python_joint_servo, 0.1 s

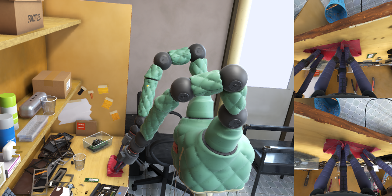R joints 8 8 85 75 -157 18 98, 461 -125 18, 46 12 -88, -65 72 -24, 11. L joints -14 20 88 59 -140 14 147, 478 -42 18, 43 -26 -86, 8 97 -25, 10. Torso joints 318. Camera 593 1061 829, -20 -92 -35, -98 18 8
right.servo_j([0.131, 0.133, 1.489, 1.307, -2.732, 0.318, 1.707])
right.gripper.move(0.011)
left.servo_j([-0.237, 0.341, 1.533, 1.025, -2.446, 0.242, 2.562])
left.gripper.move(0.010)
torso.move(0.318)

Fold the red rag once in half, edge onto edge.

right.servo_j([0.145, 0.126, 1.490, 1.307, -2.746, 0.310, 1.707])
right.gripper.move(0.021)
left.servo_j([-0.225, 0.338, 1.524, 1.033, -2.444, 0.233, 2.549])
left.gripper.move(0.021)
